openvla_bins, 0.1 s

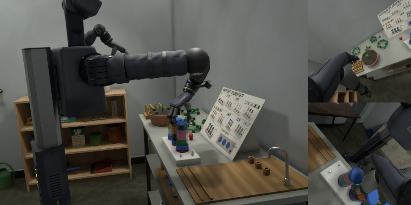R 123 89 1216, 5 98 20, -88 13 -46, 58, tips 15 10 124, 24 83 125, 6 83 125, -10 40 66, -22 39 59. L -207 -241 1629, 5 98 20, -93 12 -34, 96, tips 15 12 123, 21 -106 124, 4 -106 125, -13 -107 122, -28 -104 102. Base. Camera 502, -5 -98 -20

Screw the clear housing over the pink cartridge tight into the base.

128 128 128 126 88 120 156 128 128 128 128 128 128 128 128 128 128 128 128 128 128 128 128 128 128 128 128 128 255 128 128 128 128 128 128 128 128 128 128 128 128 128 128 128 128 128 128
